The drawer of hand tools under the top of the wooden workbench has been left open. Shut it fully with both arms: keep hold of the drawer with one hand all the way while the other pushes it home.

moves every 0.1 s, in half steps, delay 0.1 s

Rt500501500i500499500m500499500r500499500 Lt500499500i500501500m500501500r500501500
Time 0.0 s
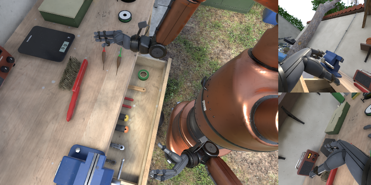C566 R467623351410482461457539582081t513490603i518589604m503590605r489590602e552556356 L520650251407488536530535589081t513510603i518411604m503411605r489410602e597631199

R513506502499496496500t500512501i500488501m500488500r500488500 L502502502504502497500t500489501i500512501m500512500r500512500
R529516503500492492500t500511501i500486501 L507506507511502494500i500514501
R549526503502486487500t500514501i500487501m500488500r500489500 L512510510520504488500t500487501i500513501m500512500r500512500
R569534501501482484500t500512500i500489500m500488500r500489500 L517514513525506483500t500494501i500502500m500501500
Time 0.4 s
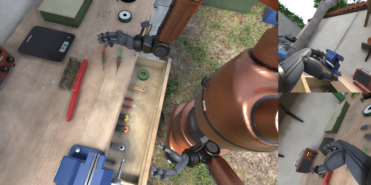C566 R471625351411486457455540580066t513500604i518577605m503579605r489579602e552555357 L521651252408489536532529590066t513501604i518423605m503421605r489421602e598631199

R582536500500480482500t500512500i500489500m500488500r500488500 L520516517529508482500t501480500i500509500m500505500r500505500
R584536500501482484500t500510500i500491500m500489500r500488500e508488519 L520516517531508482500t500495500i500501500m500502500
R584534500503484485500t501511499i500496499m500497499r500494500e507490513 L520518517531506482500t501482498i500510500m500507500
R585532498503484485500t500503500i500497500m500496500r500496500e505496513 L520518517531506480500t499507499i500498500m500502500
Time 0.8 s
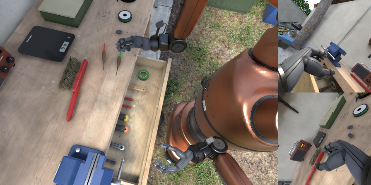C566 R488634351416498445450546574040t513513605i518565606m503566605r490566602e554552362 L525655256408493540539504592048t513488605i518429606m503425605r490426602e601631198

R585530498502484487500t500504499i500495499e503500516 L520518517531508480500
R585530498502486489500t501516496i500488498m500492499r500499500e499508515 L521518516529508482500
R585530498504488489500t500499500i500501500m500499500e496514511 L521520516529508482500t500505500
R587530497504488489500i500504501e494518509 L520520519531508482500
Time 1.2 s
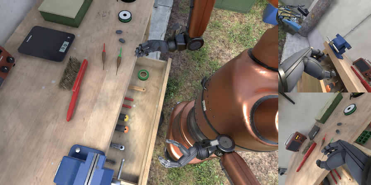C566 R507641350423506437447549569022t513524603i518557604m503561605r490564602e555552365 L529659259410497543543478588053t512493604i518428606m503427605r490427602e604630198

R587530497504488491500e490528510 L522522518531508482500
R585532498504490491500e488538511 L522524518529508480500
R583532498505492493500e483542509 L522522520529508480500
R585534498505492493500e483556509 L522524520531506480500
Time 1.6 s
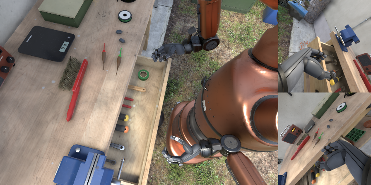C566 R525647349429514431445550567034t513516604i518563606m503563605r490564602e553558367 L533664263412499548543453577054t512494604i518428606m503427605r490427602e606628196

R585534498505492495500e481566508 L522524520531506482500
R584536500505494495500e483578509 L521524522529508482500
R580542503507494497500e490592520 L521526524529508482500
R578548503507496497500e501598549 L521528524531508480500
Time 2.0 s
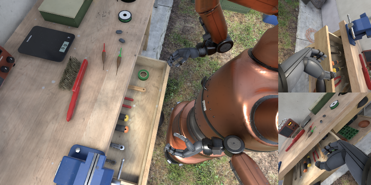C566 R544655349433520429444550566034t513516604i518563606m503563605r490564602e549572369 L538670268415500552538432562054t512494604i518428606m503427605r490427602e607626195

R574552506508498498500e518604572 L521530524531508480500
R571558509510498498500e536602589 L520530529529508482500
R560568513512500500500e549602586 L516532531529508482500
R544576518513504502500e558594580 L515534536529508480500
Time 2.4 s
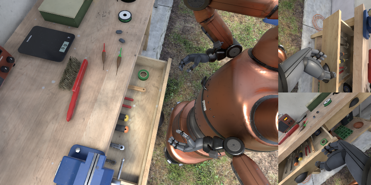C566 R559668351434526429444546569034t513516604i518563606m503563605r490564602e553594383 L543676274418499557530415543054t512494604i518428606m503427605r490427602e608625195

R525580522515506501500e568578576 L512538540531508480500
R507584525515506501500e573564571 L507542547531508482500
R492578524515506501500e564548557 L500544551527506482500
R482564524512506500500e542534528 L492542553522504486500
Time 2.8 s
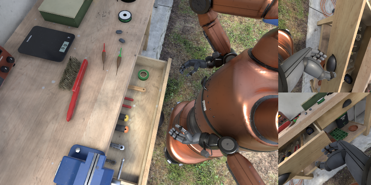C566 R563685356430531435446537576034t513516604i518563606m503563605r490564602e567611399 L545685283421497561519404521054t512494604i518428606m503427605r490427602e606629197

R479548518510504498500 L487534547515504491500
R482536514509502496500 L485526538507502495500
R489520508 L488516523
R494508503504500499500
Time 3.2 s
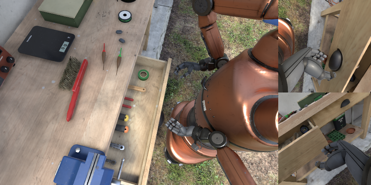C566 R559695359429537440449532580034t513516604i518563606m503563605r490564602e572616403 L542692293422496562514402511054t512494604i518428606m503427605r490427602e601637203

R498500500
hold
hold
hold
R496500501503500504500t500505500i500494500m500495500r500495500 L489498504t500495500i500503500m500505500r500505500
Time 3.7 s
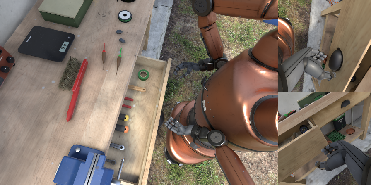C566 R558696359429537440449531580034t513516604i518563606m503563605r490564602e572617402 L542692293422497562513402512054t512494604i518428606m503427605r490427602e600638204

R492500500507498507500 L475500507
R488498500512496508500t500505500i500494500m500495500r500495500 L469500508500502500500t500495500i500504500m500505500r500505500
R488498500514496509500t500504500i500494500m500495500r500494500 L471500508t500495500i500504500m500505500r500505500
R488500500514498511500t500503500i500494500m500495500r500494500 L477500507t500496500i500504500m500505500r500505500
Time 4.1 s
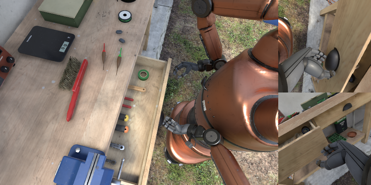C566 R556695360429538441446524581024t513521604i518557606m503558605r490558602e571617401 L537692294422497563514402512045t513489605i518431606m503432605r490432602e596638204

R487500498514496511500t500503500i500494500m500495500r500494500e506512499 L483500505t500496500i500505500m500505500r500505500
R486500501512496510500t500504500i500494500m500495500r500494500e511510506 L490498502t500496500i500505500m500505500r500505500
R488500500512496510500i500494500m500495500r500494500e511508506 Lt500496500i500506500m500505500r500505500
R490500500512498510500t500504500i500493500m500495500r500494500e511510504 Lt500496500i500507500m500505500r500505500
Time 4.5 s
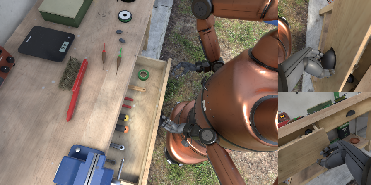C566 R553696360427538443443511581013t513524604i518549606m503552605r490551603e572620401 L533692295422497563513402512034t513485605i518437606m504439605r490438602e592638205

R490498500512498510500t500504500i500493499m500495500r500494500e509508504 Lt500496500i500507500m500505500r500505500
R490500500510498508500t499504500i500495499m500495500r500494500e509508506 Lt500496500i500507500m500505500r500500499
R490500500509498506500t499504500m500495500e511508506 Lt500496500i500502500m500505500r500499500
R492500500507498507500t500505500m500495500e512506508 Lt500495500i500501499m500505500
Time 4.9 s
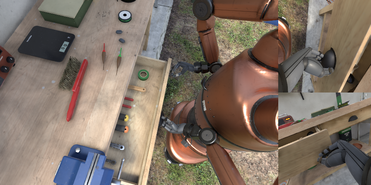C566 R551696360425538445441501581002t513529604i518542605m503546606r489544603e574622402 L533693295422497563513402512024t513480605i518443606m504445605r489440602e592638205

R494498501507496507500t500505500e512504508 L498498500t500495500m500505500
R494500501507498505500t500505500 Lt500495500m500501500
R494500499505498503500t500504500e512504508 L498500500t500493498i500506499m500502499r500502499
R496500499505498503500t501510496i499494498m500497498e516506511 Lt502479492i499515496m500506497r500504499
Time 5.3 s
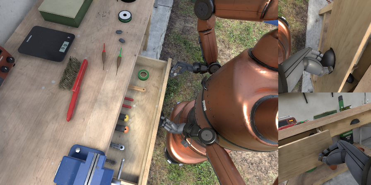C566 R549696360425538446440494580000t512533605i518543605m503542606r490542603e576623403 L533692295422497563514402511018t513476605i518443605m504448606r489439603e592638205

R496498501505498505500t503523489i498486494m501493496e516506511 L498500500t504467484i499521492m500510495r500506499
R496500501505500503500t504526486i498483492m501492495 Lt504466481i499522491m500510495r501506499
R498500500505500503500t502517493i498488495m500496498e512504508 L502500500t503469483r501506499
Rt501504498i498496498m499499499e512502508 Lt501472485r500506499
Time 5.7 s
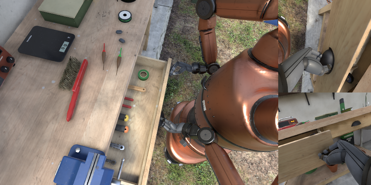C566 R548696360424538447439490579000t512539603i519541605m505540605r490542603e579624405 L532692296422496563514402511004t516469602i515450603m503454602r490444602e591638206

Rt500498500i499499499m499501500 Li502517494m501506498r500505499
R500498500i500499500 Lr500505499
hold
Ri501500500m499500500
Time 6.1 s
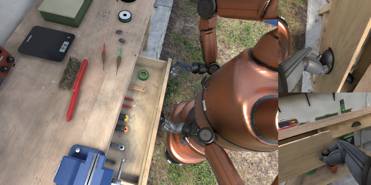C566 R548696360424537447439488579000t511535603i518541605m504541605r490542603e581624406 L532692296423496563514402512005t516469602i514450603m503454602r490445602e591638206

Lt499472484i503518493r500505498
hold
R502498500
Rm501500500
hold
Rm501499500
Lt498472485m501505499
R498500500
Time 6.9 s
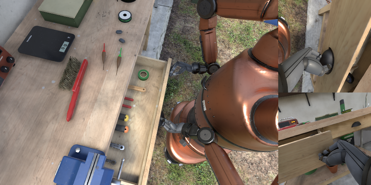C566 R548695360424537447439488579000t512535603i519541605m504541605r490542603e581624406 L532692296423497563514402512005t515469602i514450603m503454602r490446601e591638206

R490500502 L504500499
R482498503 L496500501
R475498507 L484500503t497472485
R457498510t500502499 L465500509
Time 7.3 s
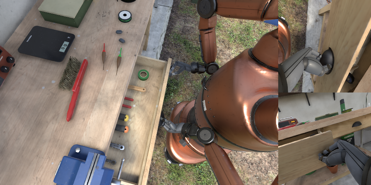C566 R547696361424538447439489579000t512534604i519541605m504538604r490542603e580623406 L532692296423497564513402512005t515470602i514451603m504454602r490446601e590638206

R438500514 L441500513
R424500517 L428500518
R416500518m499504501 L422498519
R414498519 L418498520t496471485r500505498
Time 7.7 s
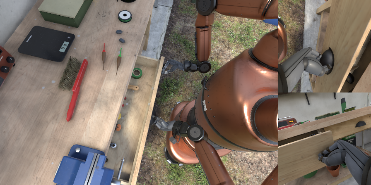C566 R535696363424538447440489579000t512533604i519540605m504537603r490542603e578620406 L520693299423497564513402512005t514470602i514451603m504454602r490446601e582638209

R412500519 L418498520
R412500521 L418498520
R412500521t500502499 L418498520
R412500521 L418498520
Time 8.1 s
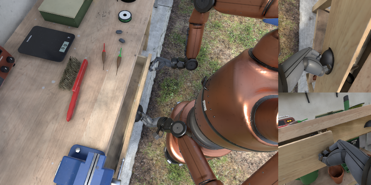C566 R519695367424537447440489579000t512534604i519540605m503537603r490542603e573616404 L504693303423497564513402512005t514470602i514451603m504454602r489446601e569637214

R413500523i500501500 L421498522
R413500523e475492478 L421498522
R413500523e475494474 L421498522
R422500519 L428498518
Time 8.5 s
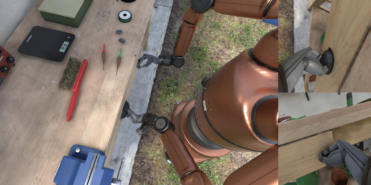C566 R502695371424538447440488579000t512533603i519540605m503537603r490542603e569614401 L487693307423497564514402512005t514470602i514451603m504454602r489446601e558635222

R436498517 L444498515502498500500t495471485
R453498511 L462498512
R465498509 L473498507500498502500
R475498507m499505502 L483498505
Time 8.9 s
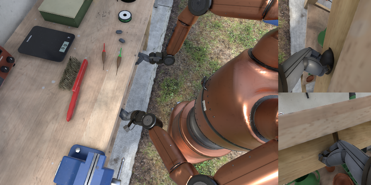C566 R491695374424538447440489579000t512533603i518540605m503537603r490542603e566614397 L476693309423497564513401511005t513470602i514451603m504453602r489446601e551632228

hold
L493498503
hold
Lt495471485m500504500r500506498
R489500504t501500499i501505502m499508503r500503500 L494498503t497485494i502510497m500502500r500503499
R492500502t500489500i502515503m498518504r499511501 L496498503t501500500i500501500m500501500r501500500
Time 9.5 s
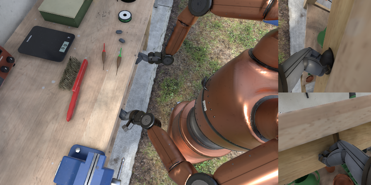C566 R490695374424538448440489579000t512532603i518539604m503536603r490542603e566614396 L475693309423497564513401511005t513470602i514451602m503453602r489446601e550632230

R496500501t500477500i502528503m498528504r500520501 L498500502t500502500i500498500m500498500r500498500
R496500503t500474501i501529502m497535504r498526500 L500498502t500504500i499496500m500495500r500496500
R495498507t500482500i500530499m499529502r500523499 Lt499511501i499487502m500489501r500493500
R492496512i500529497m500527502r500519498 Lt499526502i500470503m500478503r500477500
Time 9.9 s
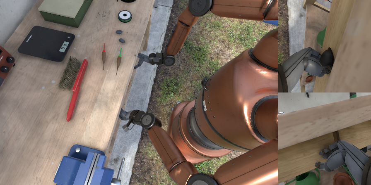C566 R492696372424538446439490579027t512511604i519551607m503549603r489558603e566615396 L475692309423496563514402511012t514474602i514447602m503450602r489443601e550633230

R493496516t500498500i498528495m501526501r501517498 Lt499524502i502465501m500475503r500476500
R497494515i498527495m502528500r501515498 L498504498i503466498r500483500
R502494512i498525496m503529499r501511499 L496506499t500507500i505470494m501489500r500495500
R508494509t500501500m503526498r501507500 L502506498i509481495r500501500
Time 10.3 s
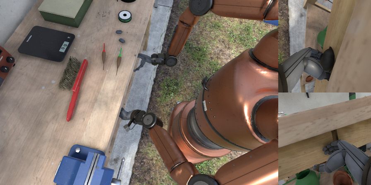C566 R495696372424538447439490579048t512506604i517568602m503565604r490575600e567615397 L476692310423496563514402511066t512498605i514414604m503425606r489419602e551633229

R519494504i499517499m502522498r500499501 L517502495i508492497
R533494500i499511500m501516499r499493502 L537500491i502510504m500499500
R553498490t501501501i499505501m501507500r499492501 L556500485i497515505
R576500481i501491504m499493502 L576500481i497513503
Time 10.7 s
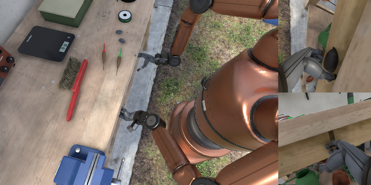C566 R501695372424537447440489579068t512507604i516586601m505588603r490575602e568614399 L481692308422497563514402511071t513500605i521410604m504422605r489421602e553634227

R590500478i501486504m498487502 L588500479i498505500
R592498478t500501500i502486503m498484502 L592500478i499500499
R580498480 L580500480i500498498
R562500484 L562500484
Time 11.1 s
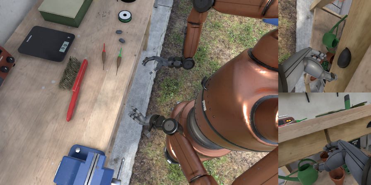C566 R519695367424538447440489579053t513508605i517573605m503575605r489572602e572615403 L499692304422497563514402511065t513500605i517422607m503422605r489421602e564637218

R539500490 L539498490
R517500495m500499500 Li500501499
hold
L500500500
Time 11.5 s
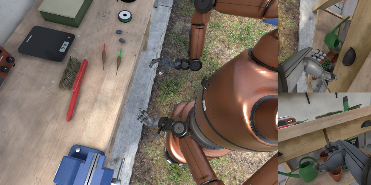C566 R526695365424537447439488579050t513508605i518571605m503571605r489572602e575617405 L506692302422496563514402511066t513500605i518421605m503422605r489421602e571638214

hold
hold
L500500500
hold
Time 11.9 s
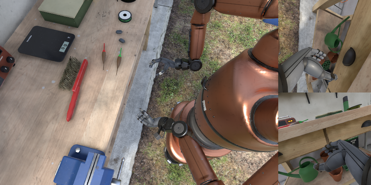C566 R526695365424537447439488579050t513508605i518571605m503571605r489572602e575617405 L506692302422496563514402511065t513500605i518422605m503422605r489421602e571638214

hold
hold
hold
hold
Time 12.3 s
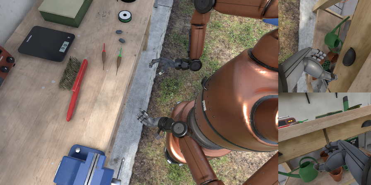C566 R526695365424537447439489579050t513508605i518571605m503571605r489572602e575617405 L506692302422496563514402511065t513500605i518422605m503422605r489421602e571638214

done
